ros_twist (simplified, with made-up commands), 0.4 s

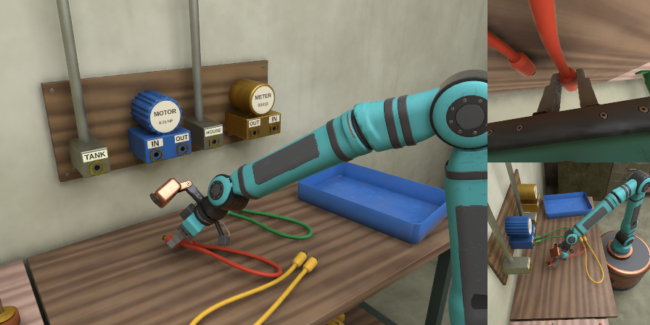R 743 325 796, 57 40 -72, -52 85 6, 24. Camera -101 778 1392, 72 -59 -37, -64 -77 -1

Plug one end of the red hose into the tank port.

twist: {linear: {x: 0.032, y: 0.108, z: 0.134}, angular: {x: -0.17, y: 0.13, z: -0.32}}
gripper: {position: 0.001}
